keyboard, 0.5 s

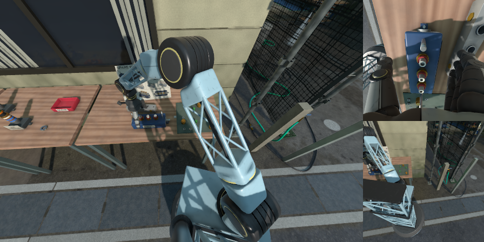R -303 700 542, 0 100 -1, -5 1 100, 152, tips 0 -92 177, 30 90 178, 0 90 178, -30 89 181. Base. Camera 1625, 0 82 57, 100 0 0

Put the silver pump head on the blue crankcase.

> a1 r14 w7 x23 thumb 0 16 0 index 0 -16 0 middle 0 -17 0 ring 0 -18 1
